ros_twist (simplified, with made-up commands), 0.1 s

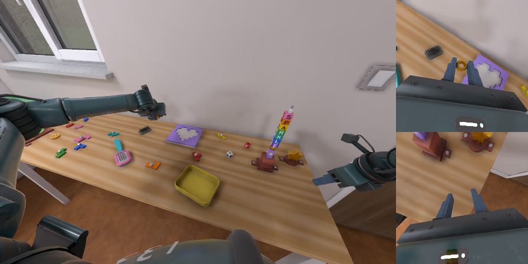R 468 -307 103, 31 20 -93, 56 -83 1, 42. L 619 383 154, 67 27 -69, 36 -93 -1, 26. Base. Head 16 38. Camera 113 24 495, 76 22 -61, 28 -96 0

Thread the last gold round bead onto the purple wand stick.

right_twist: {linear: {x: 0.000, y: 0.000, z: 0.000}, angular: {x: 0.00, y: 0.00, z: 0.00}}
right_gripper: {position: 0.042}
left_twist: {linear: {x: -0.035, y: -0.226, z: 0.079}, angular: {x: 0.03, y: -0.02, z: -0.14}}
left_gripper: {position: 0.023}
cmd_vel: {linear: {x: 0.000, y: 0.000}, angular: {z: 0.00}}
head: {pan: 0.00, tilt: 0.00}
